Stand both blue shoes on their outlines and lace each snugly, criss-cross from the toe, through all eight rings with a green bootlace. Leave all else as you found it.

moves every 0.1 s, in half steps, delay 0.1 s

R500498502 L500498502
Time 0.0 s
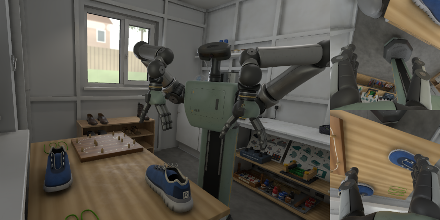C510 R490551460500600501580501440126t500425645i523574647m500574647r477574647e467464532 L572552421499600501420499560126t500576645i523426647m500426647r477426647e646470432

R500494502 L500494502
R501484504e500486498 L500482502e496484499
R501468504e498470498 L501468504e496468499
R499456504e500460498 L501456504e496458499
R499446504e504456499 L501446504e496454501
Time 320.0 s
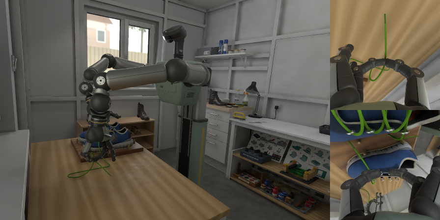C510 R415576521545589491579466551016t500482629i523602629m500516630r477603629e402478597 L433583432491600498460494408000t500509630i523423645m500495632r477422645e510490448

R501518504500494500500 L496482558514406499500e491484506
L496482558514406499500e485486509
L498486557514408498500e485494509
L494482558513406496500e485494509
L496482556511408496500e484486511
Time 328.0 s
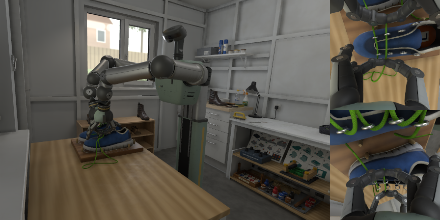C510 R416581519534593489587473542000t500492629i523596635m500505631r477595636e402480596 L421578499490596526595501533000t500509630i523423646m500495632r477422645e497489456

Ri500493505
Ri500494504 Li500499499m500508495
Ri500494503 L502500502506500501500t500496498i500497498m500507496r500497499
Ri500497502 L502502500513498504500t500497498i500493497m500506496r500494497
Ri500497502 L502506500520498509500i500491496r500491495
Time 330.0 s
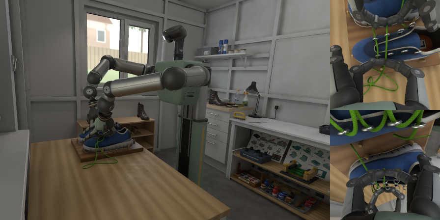C510 R416580520534594492586473543000t500492630i523578645m500505631r477586642e403477595 L421581499479582554594501535000t500509629i523403634m500495632r477404635e509500448

R485462550517486513500 Lt500498499i500498498
R489458541510492523500
R492462532503498526500
R496472521500500522500
R498482511499500514500t500508494i500501500m500487491r500504497 Lr500499500
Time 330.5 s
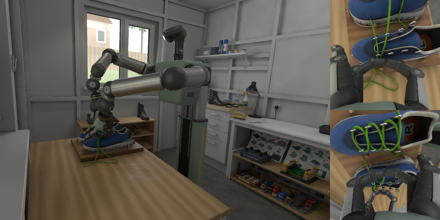C510 R412571531518598503587483547000t500492630i523578645m500505631r477586642e405466598 L421581499479582554594501535000t500509629i523405635m500495632r477404634e509500448

R498490502t500502496i500510495m500495495r500508494
R500496502t500494499i500519489m500506499r500514489
R500496502t500491500i500518488m500511500r500513490 Lr500499499
R504498497t500490501i500516489m500511501 Lr500498498
R509504484500502500500i500509492m500508501
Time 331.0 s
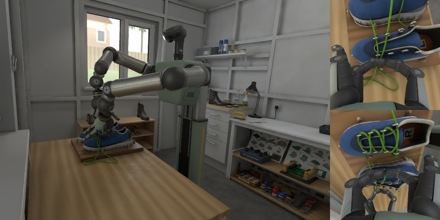C510 R411569531513599502587487547007t500487629i523595635m500511630r477593637e405465599 L421581499479582554594501535000t500509629i523405635m500495632r477403634e509500448

R513516473499504492500t500497500i500506495m500503500e503516471 Lr500501500
R513528469496508480500r500505496
R510532474493510475500m500499500
R507528482494510477500
R505518493495508485500r500504497
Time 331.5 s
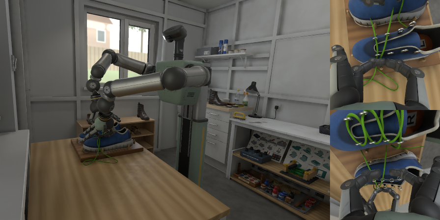C510 R414575524527596498587476543016t500482629i523603629m500516630r477596635e404473595 L421581499479582554594501535000t500509629i523405635m500495632r477403634e509500448

Rr500504497
Rr500504497
R502498500r500504496
Rr500503497
hold
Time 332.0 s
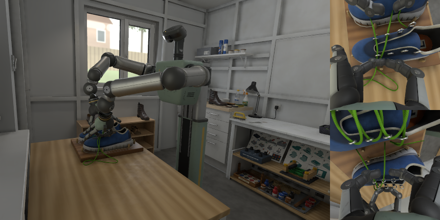C510 R414577523531595496587473541015t500482629i523603629m500515631r477601631e403475595 L421581499479582554594501535000t500509629i523405635m500495632r477403634e509500448

hold
hold
hold
R504500497503498495500
R504502491506496491500
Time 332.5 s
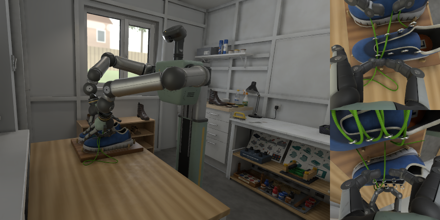C510 R414577523532595497587472541015t500482629i523603629m500515631r477602629e404475594 L421581499479582554594501535000t500509629i523405635m500495632r477403634e509500448

R507504482509494484500
R508506476513494479500
R510506476515494479500
R512508477513494483500t500502500m500499500
R512510488506496491500t500502499i500499501m500497499r500499501
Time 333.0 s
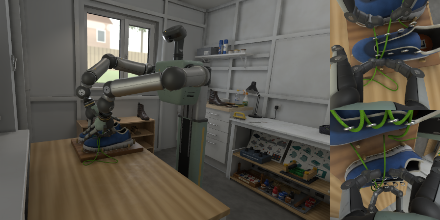C510 R416578518547588509579454541015t500482629i523603629m500515631r477602629e411480576 L421581499479582554594501535000t500509629i523405635m500495632r477403634e509500448

R512510498501498496500t500503498i500496504m500494497r500496504
R507506505t500501500i500500501m500499500r500501500
Rm500501501r500501499
hold
Rt500501501i500501499m500499501
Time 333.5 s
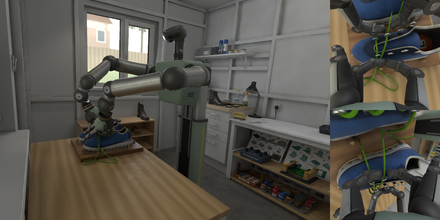C510 R418580517549586511577451541011t500484628i523601630m500513630r477601630e412482574 L421581499479582554594501535000t500509629i523405635m500495632r477403634e509500448

Rt500504500m500495500
Rt500505500
Rt500505500m500495500
Rt500504500m500495500
Rt500504500m500495500
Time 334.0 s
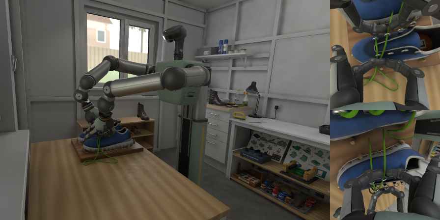C510 R418580517549586511577451541002t500489629i523601631m500508631r477600632e412482574 L421581499479582554594501535000t500509629i523405635m500495632r477403634e509500448

Rt500504500m500495500
Rt500504500m500495500
Rt500505499m500494499
Rt500502498m500495497
Rt500506495i500499500m500489493r500500499
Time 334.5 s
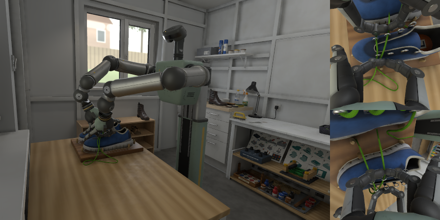C510 R418580517549586511577451541000t500491631i523601631m500506633r477600632e412482574 L421581499479582554594501535000t500509629i523405635m500495632r477403634e509500448

Rt500510493i500496503m500484489r500497503
Rt500511493i500493505m500483488r500494505
Rt500511493i500494505r500494505
Ri500496503r500494504
Rr500495504
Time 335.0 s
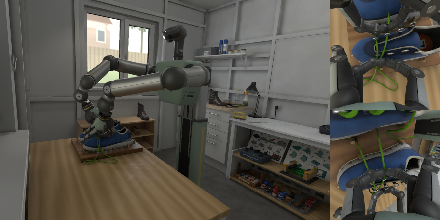C510 R418580517549586511577451541000t500491630i523591639m500506632r477594637e412482574 L421581499479582554594501535000t500509629i523405635m500495632r477403634e509500448

Ri500499501r500496502 Li500497498
R503492504501506504500i500499501r500495503 L500496502t500500499m500500498r500498499
R503484504504514509500 L498492502t500505500i500496497m500494499r500497498
R501468506507526519500r500494503 L496488503t500508500i500495496m500490499r500495497
R503454506509538527500 L496488503500502502500i500495495m500491499r500496497
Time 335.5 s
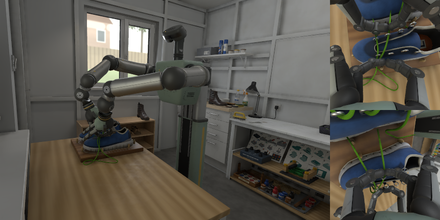C510 R418578517545589509582454534000t500491630i523589640m500506632r477587641e410479579 L421580499479582554594501535000t500511629i523402633m500493631r477401632e508499448

R503444506510546533500r500496502 L496488503
R503440506513552536500r500496502 L498490502
R501444506512548534500r500496502
R500452510509540529500e509462506 L500498500
R489466526507526517500r500497501e505466517
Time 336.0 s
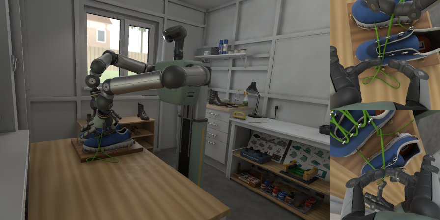C510 R417564518519598504598481492000t500491630i523589640m500506632r477580644e408468587 L420578499479581554594502534014t500517629i523398629m500485630r477397629e508499449

R474478545503512508500e500466533
R463484568503502504500e493468550 L501498504
R458484585503498504500e487474563
R464486594503492508500e490478567
R469486597506488511500
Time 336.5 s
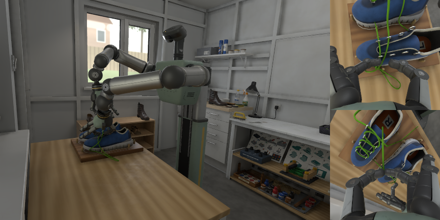C510 R409559534511599506598490484000t500491630i523589640m500506632r477578645e406460602 L420578499479581554594502534014t500517629i523398629m500485630r477397629e508499449

R475486598509484515500
R477486600511484516500
R478486602511482516500
R478486604511482516500e507478560
R479486597511484516500e510478557
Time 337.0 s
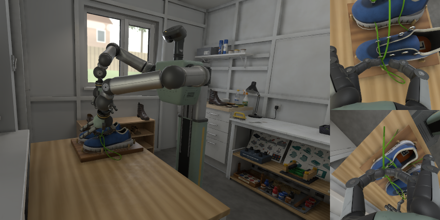C510 R401555561496599514600504500000t500491630i523589640m500506632r477578645e407454621 L420578499479581554594502534014t500517629i523398629m500485630r477398629e508499449

R480488591509486517500e519468549
R486490568508488511500e519472535
R493492542505492507500e512486520
R498496523
R499498508502500502500
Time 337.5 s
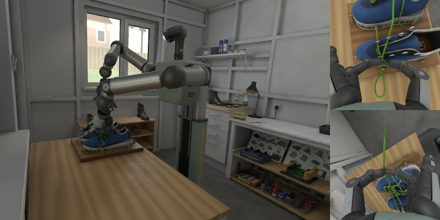C510 R396553579484597519598515511000t500491630i523589640m500506632r477578645e410449631 L420578499479581554594502534014t500517629i523398629m500485630r477398629e508499449

hold
hold
hold
hold
hold
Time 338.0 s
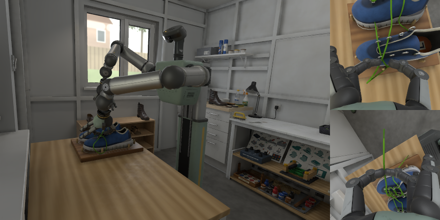C510 R396553580483597520598515511000t500491630i523589640m500506632r477578645e410449631 L420578499479581554594502534014t500517629i523398629m500485630r477398629e508499449

R504498497
hold
hold
hold
hold
R503498493498508500500 L504494499496508501500
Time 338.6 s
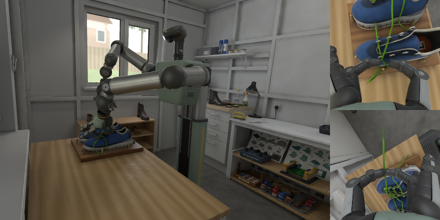C510 R396553579483597520598515511000t500491630i523589640m500506632r477578645e410449630 L420578499479581554594502534014t500517629i523398629m500485630r477398629e508499449

R505498485494518499500 L505490495491518504500
R507496470489534498500 L506482491483534509500
R508496456485550497500 L510476488476550512500
R513494439481566493500 L512468486468564516500e461428531
R516494430476578492500 L513464483463574519500e464418535
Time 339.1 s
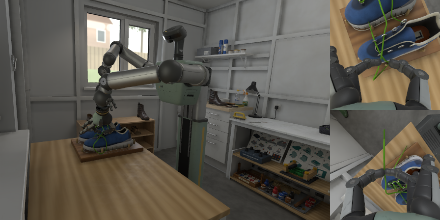C510 R398553571491598515597512479000t500491630i523589640m500506632r477578645e409452627 L421574497488588546599512503014t500517629i523398629m500485630r477398629e502487453

R515496428479584494500 L517462483461580519500e470422536
R518498430481588495500 L520464484463582519500e480426534
R518502432483590495500 L518470487469584522500e492436526
R517504434487592494500 L519476493476586525500e508448513
R516506440493590493500 L522482498486586525500e520464498
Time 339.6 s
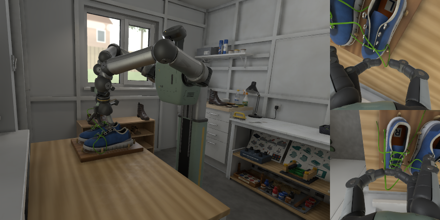C510 R402553552502600500551499414000t500491630i523589640m500506632r477578645e405458622 L425566492494598521569519430014t500517629i523398629m500485630r477398629e500468459

R516508444497590494500 L523488502494586525500e528476489
R517512448499590494500 L521494506505586526500e530488484
R517516450501592492500 L523498512511588525500e529494483
R518518452501586492500 L521502515514588524500e520500486
R518522454501580494500 L519504517516588523500
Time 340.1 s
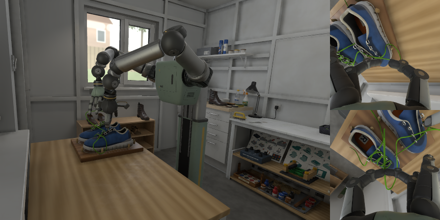C510 R406556537506600495470497405000t500491630i523589640m500506632r477578645e403464611 L431564494489595528492528404014t500517629i523398629m500485630r477398629e508464455

R521530458501568496500 L519506517518584521500
R522534464500552498500 L517508517517578517500e488520500
R519530472498536498500 L515512518515574516500e477520506
R513520481498520500500 L511516514513564514500
R507508493500508500500 L508528511508552511500
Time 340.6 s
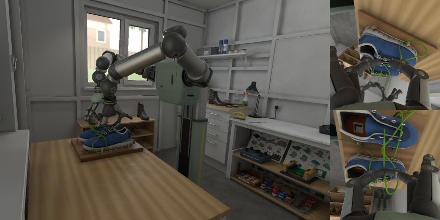C510 R411564526506600492428499431000t500491630i523589640m500506632r477578645e402472603 L435566498501588547426532441014t500517629i523398629m500485630r477398629e505467456

R504502499500502500500 L505538507505540505500e460530517
L503536504502526502500e468532512
L502530502500516500500e475528509
L502516502
hold
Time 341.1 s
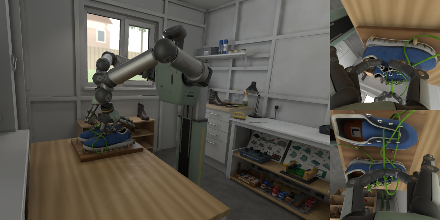C510 R411565525506600492426499432000t500491630i523589640m500506632r477578645e402472602 L436575499511587548411530466014t500517629i523398629m500485630r477398629e498473459

hold
hold
hold
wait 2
R509504504
R515510505
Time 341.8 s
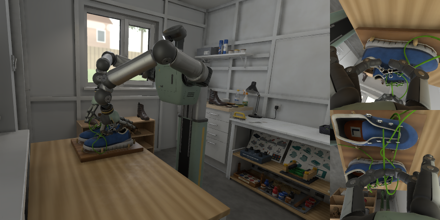C510 R411565526506600492426499432000t500491630i523589640m500506632r477578645e402472603 L436575499511587548411530465014t500517629i523398629m500485630r477398629e498473459

R516514501
R514512498
R508506497
hold
hold
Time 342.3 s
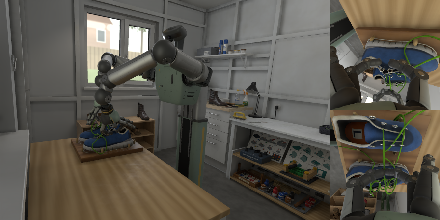C510 R414568525506600492426499432000t500491630i523589640m500506632r477578645e402474601 L436575499511587548411530465014t500517629i523398629m500485630r477398629e498473459

hold
hold
R500500502
hold
hold
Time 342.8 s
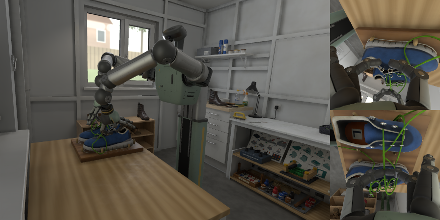C510 R414568525506600492426499432000t500491630i523589640m500506632r477578645e402474602 L436575499511587548411530465014t500517629i523398629m500485630r477398629e498473459

hold
R504502501
R506508499
R509508494e503502485
R510506490e505500483
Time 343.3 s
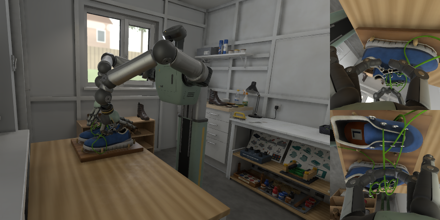C510 R415570525506600492426499432000t500491630i523589640m500506632r477578645e402474600 L436575499511587548411530465014t500517629i523398629m500485630r477398629e498473459

R512504488
R512504488
R514506485496498499500
R513510483489494496500
R509516484482488493500
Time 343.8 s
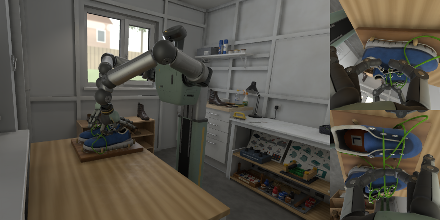C510 R418572520507599489428498431000t500491630i523589640m500506632r477578645e402476598 L436575499511587548411530465014t500517629i523398629m500485630r477398629e498473459

R505518485478486492500
R504516487478488492500
R504510491485490495500
R504504497491494497500
hold
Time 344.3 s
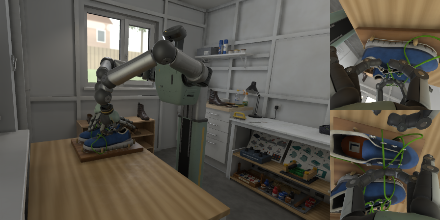C510 R419576517515596475435491425000t500491630i523589640m500506632r477578645e399482605 L436575499511587548411530465014t500517629i523398629m500485630r477398629e498473459

R502498500
hold
hold
hold
L497498507496496499500
L492498514491492497500
